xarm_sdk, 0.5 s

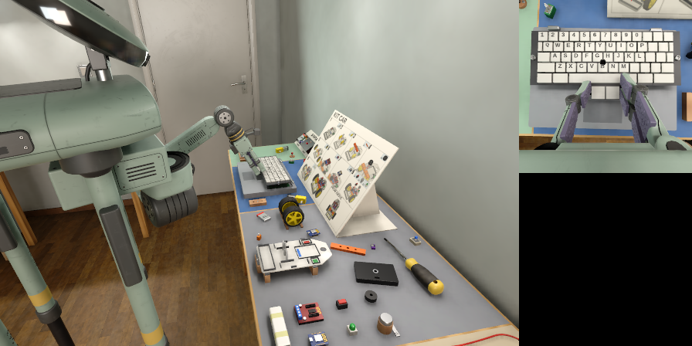R 630 272 63, 44 -16 -88, -34 -94 0, 47. Base. Camera 125 -665 555, 43 79 -44, 86 -50 -5
arm.set_servo_cartesian([630.3, 272.3, 62.7, -179.7, -27.8, -20.1])
arm.set_gripper_position(334)
base.move(0.0, 0.0, 0.0)

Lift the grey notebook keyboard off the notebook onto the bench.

arm.set_servo_cartesian([608.7, 270.1, 62.9, -179.9, -28.0, -16.5])
arm.set_gripper_position(268)
base.move(0.1, 0.0, 0.0)
